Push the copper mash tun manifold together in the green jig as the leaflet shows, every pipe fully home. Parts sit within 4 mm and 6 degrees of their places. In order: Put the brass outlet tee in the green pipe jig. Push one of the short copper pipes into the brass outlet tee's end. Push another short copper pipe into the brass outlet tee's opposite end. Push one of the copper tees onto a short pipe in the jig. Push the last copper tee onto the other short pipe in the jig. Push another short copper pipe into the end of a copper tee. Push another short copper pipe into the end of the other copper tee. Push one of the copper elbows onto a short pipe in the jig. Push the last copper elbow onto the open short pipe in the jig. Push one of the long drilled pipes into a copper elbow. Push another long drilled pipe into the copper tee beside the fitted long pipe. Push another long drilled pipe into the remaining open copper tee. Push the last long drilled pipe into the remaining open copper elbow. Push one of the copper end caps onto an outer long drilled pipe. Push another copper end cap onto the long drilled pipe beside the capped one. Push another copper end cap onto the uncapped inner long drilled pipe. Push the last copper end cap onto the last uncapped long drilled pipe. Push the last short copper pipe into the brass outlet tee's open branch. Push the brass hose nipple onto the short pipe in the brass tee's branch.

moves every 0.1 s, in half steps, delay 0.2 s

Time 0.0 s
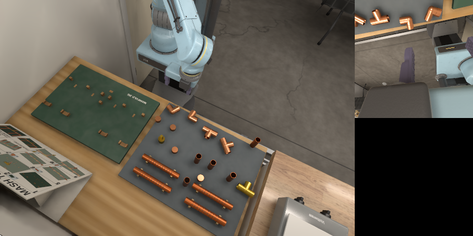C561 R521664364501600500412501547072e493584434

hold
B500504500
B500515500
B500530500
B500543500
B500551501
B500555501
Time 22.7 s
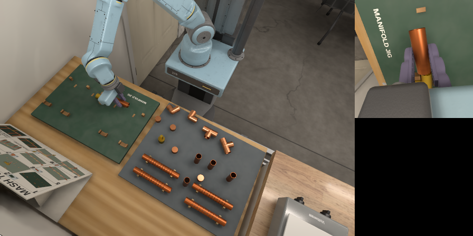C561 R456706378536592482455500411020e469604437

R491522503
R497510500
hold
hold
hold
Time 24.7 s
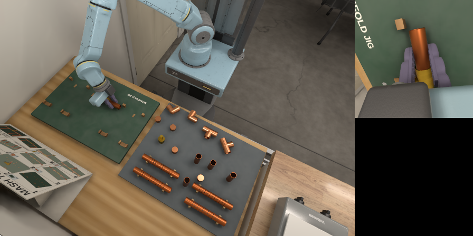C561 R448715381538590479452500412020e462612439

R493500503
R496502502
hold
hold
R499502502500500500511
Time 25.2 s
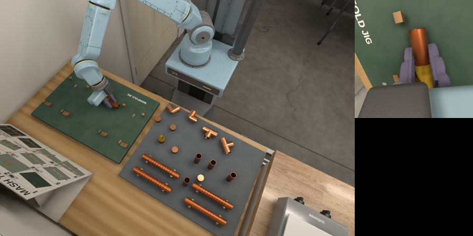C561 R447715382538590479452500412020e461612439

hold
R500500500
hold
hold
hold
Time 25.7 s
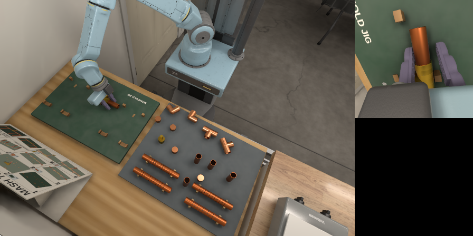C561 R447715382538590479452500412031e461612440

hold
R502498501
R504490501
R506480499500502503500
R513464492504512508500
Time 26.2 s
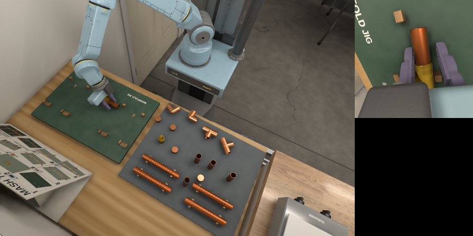C561 R447714382538590479452500412031e462611440

R521448483509524511504
R532430471515538517500
R538424466520550524503
R543426462523554523500
R542432464524552522500
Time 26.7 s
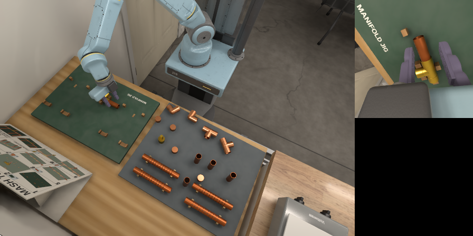C561 R454699376519596482430501429038e481595434

R545440463528552519500
R551452462529552515500
R553462459531552512500
R563476451535556510503
R580486441539562507500
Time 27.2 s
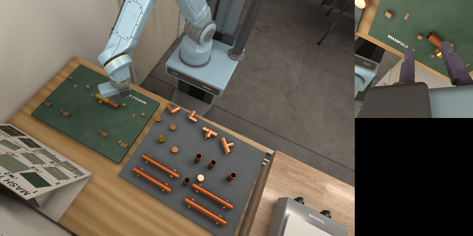C561 R466685367501600499406500467038e502587423

R589494435542564502500
R593498436544566496500
R597502434541568490500
R597502434538566487500
R600502430537566482500
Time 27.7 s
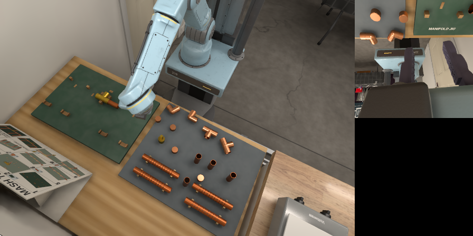C561 R491681350513592537405500533041e513598398

R601506429534566475500
R596518433531568470500
R593530433526568467500
R587546434522566464500
R578556437516564463500
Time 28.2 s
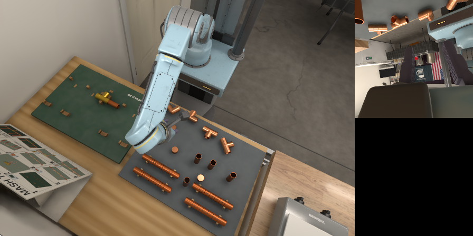C561 R518684331558571540443500582041e513616380

R569560443511562464500e486544475
R559554451507554469500e487534484
R541540463504540476500
R527528472501526484500
R512514486500514490500
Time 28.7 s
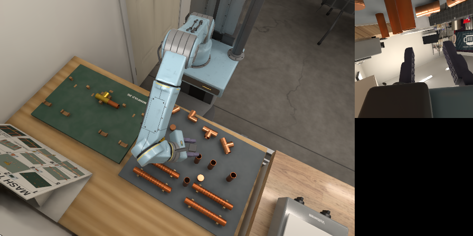C561 R535697316588546510489499599041e512626374

R502506497
R500502500498502499500
hold
hold
R501506498
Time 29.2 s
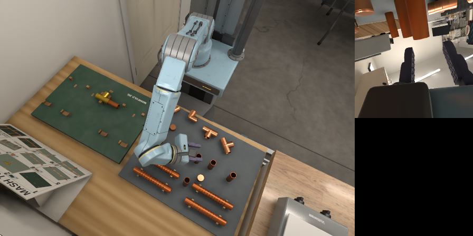C561 R537699315591542504496500600041e512628373

R503514495
R503532495
R504546498
R502552504
R500546507
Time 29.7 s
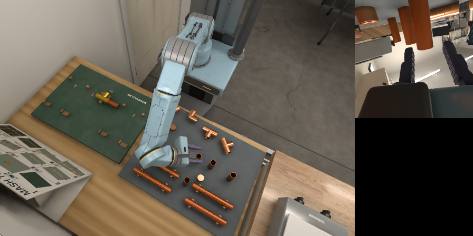C561 R537705314591542504496500600041e512632371

R499530509
R500514507
hold
hold
R500500500500500500460
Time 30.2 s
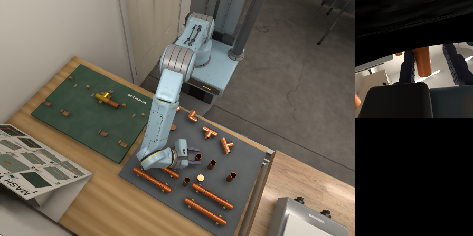C561 R537712316591542504496500600041e511635369

hold
hold
hold
hold
hold
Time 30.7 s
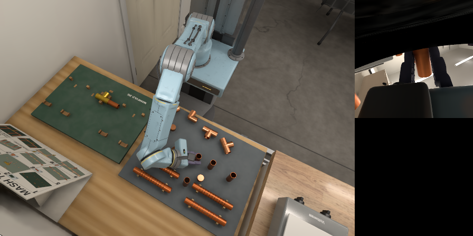C561 R537712316591542504496500600021e511635370

hold
hold
R496494502500500503500
R488486506501502506500
R474472516499504512500
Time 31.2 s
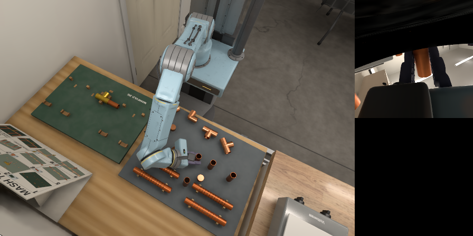C561 R537712316590543504496500600020e511635370

R455462527499506519500
R434450539501508527500
R417444549500512534500
R407444557501512540500
R402452561503512541500
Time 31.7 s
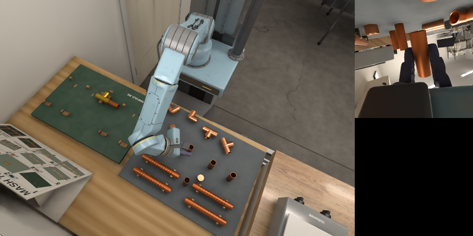C561 R523701324580560497503500600020e512617380

R399468561504512539500e517442546
R391480566506514541500
R389490569506514541500
R385496571507514542500
R385498571509514540500
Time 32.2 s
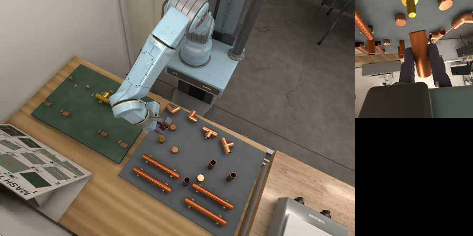C561 R495693342551585491516500599020e515602392

R389500569509512540500
R388500570511512540500
R387498572511514540500
R388496570511514540500
R387496572513514541500e500508490
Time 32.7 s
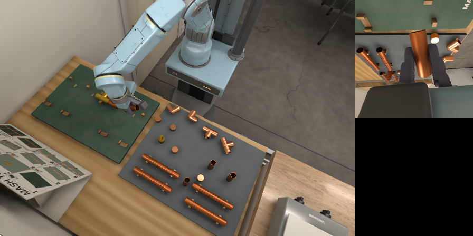C561 R464692361516599495529500596020e514598398

R388498570514512539500
R387500572516514540500
R388502573517514539500
R393506569516512536500
R407518560515510530500
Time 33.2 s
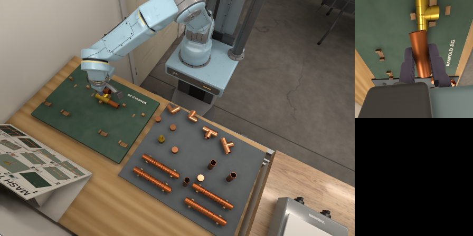C561 R433692381480598509541500591020e512601394

R426532546512508525500
R452552530507506517500
R475566514506504509500
R491568506
R500558500
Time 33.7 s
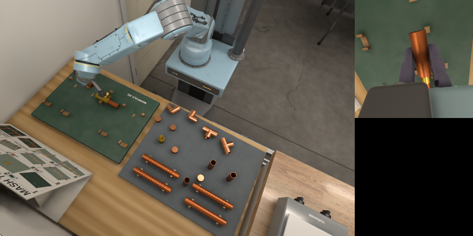C561 R416703393463591520548500588020e504613386

R503540500
R501522498
R503510500
hold
hold
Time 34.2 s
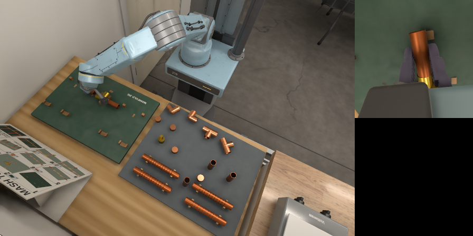C561 R416712393463590521548499588020e501618384

hold
hold
R501502498
R502504497499500502500
R503508495
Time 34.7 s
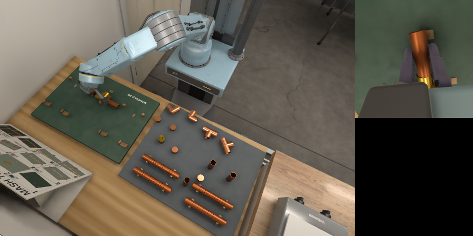C561 R417712392463590521548500588020e501618384

R503508495
R503508495
R503508495
R505508496
R506506495
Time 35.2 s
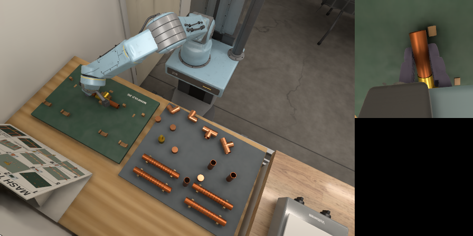C561 R417715391462590520548500588020e501619383

R508502496
R508500496
R509500494
R511500495
R511500495
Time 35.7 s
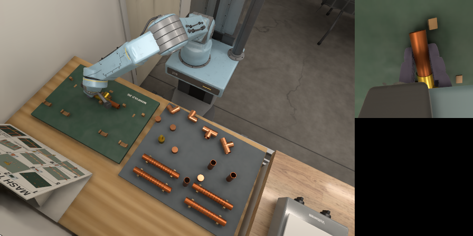C561 R420715390462590520548500588020e503619382

R508500496
R508500496
R508500496
R508498496
hold
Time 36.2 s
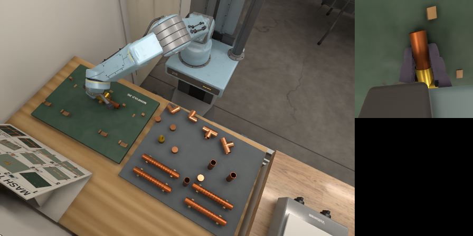C561 R422715389462590520548500588020e505619381

hold
R500500500
hold
hold
hold
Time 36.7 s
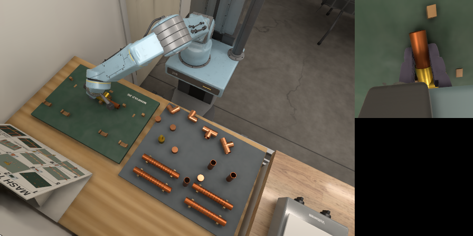C561 R422715389462590520548500588020e505619381

R501500498500500500511
hold
hold
hold
hold
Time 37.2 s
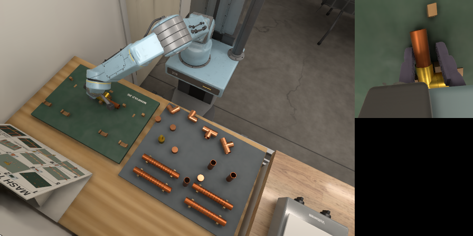C561 R422715388462590520548500588032e505619381

hold
hold
R501498498
R500490497
R497480498
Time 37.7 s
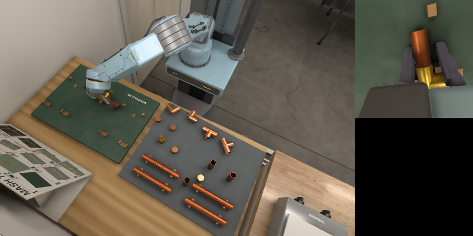C561 R422715388462590520548500588032e505619381

R500468497
R505454496500498500503
R523448492500490497500
R546452483498484496507
R570462473497476493500
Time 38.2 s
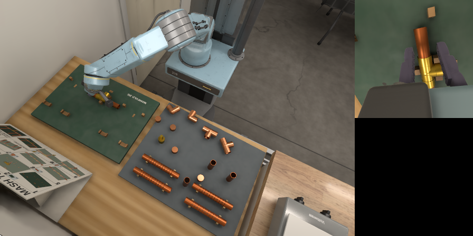C561 R424705387462591519545500589034e510613384

R593474465499468492504
R606482459497464491500
R615488458498462489500
R612492461499462487500
R615496458499460487500
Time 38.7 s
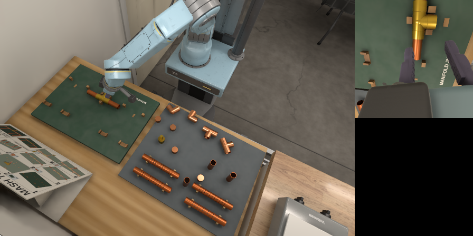C561 R449698378466594506516500599043e526598394

R615498458501460488500
R617500457501460488500
R616502459501462488500
R615502461504462488500
R616500459504460488500
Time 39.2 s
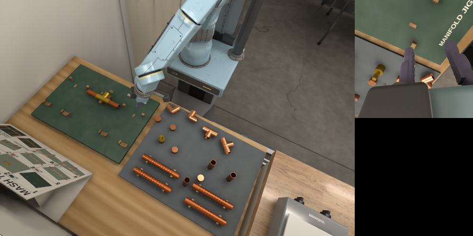C561 R481698366476597495479500598043e538590404

R619502459504460488500
R618502460505460489500
R615504461507462490500
R614510462507462490500
R614518462507460490500
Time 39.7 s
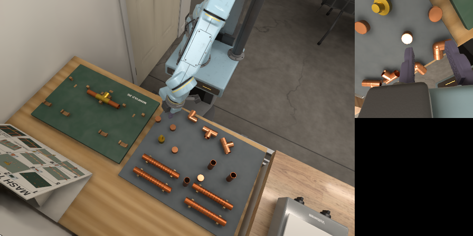C561 R513698355488599493444499583043e546588407

R611528463507460490500
R604536465507462493500
R595536469507466493500
R584532473507470493500e532530468
R556522483505480496500e525522478
